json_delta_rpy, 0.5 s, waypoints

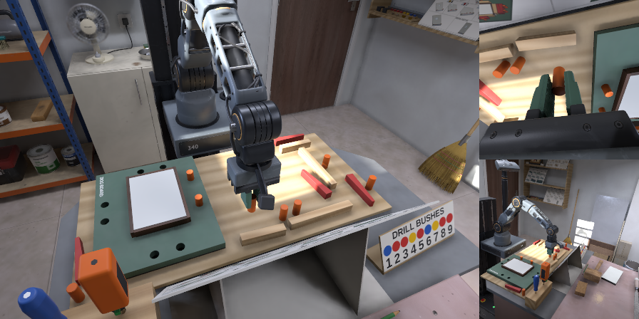R 556 7 978, 0 1 -100, 0 -100 -1, 18. Base. Camera 932 -168 1420, -72 28 -63, 35 94 1

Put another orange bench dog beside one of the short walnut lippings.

{"arm": {"position": {"x": 3.6, "y": -142.5, "z": -12.9}, "rotation": {"roll": -0.3, "pitch": 0.0, "yaw": 0.0}, "grip": 0.13}}
